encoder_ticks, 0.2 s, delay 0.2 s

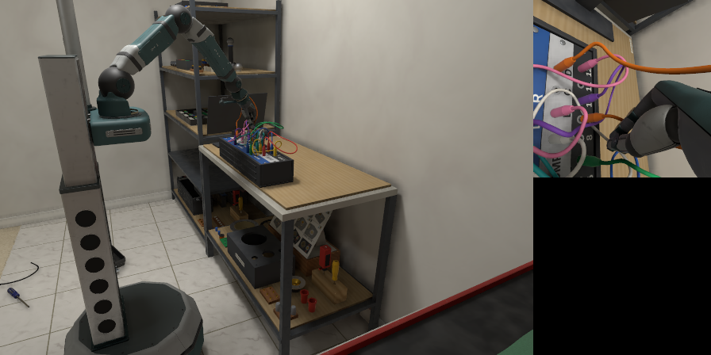R joints -20 44 96 3 -32, 655 209 977, 18 -27 -94, 71 70 -7, 0, tips 14 40 125, 17 49 125, 6 43 64. Torso joints 734. Base. Camera -4 -1337 1339, 40 85 -35, 90 -43 0
1823,2550,3142,2078,1684,0,14,40,125,17,49,125,6,43,64,734,0,0,2048

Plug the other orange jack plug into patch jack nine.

1827,2583,3105,2108,1715,0,16,54,121,19,36,120,6,45,63,734,0,0,2048
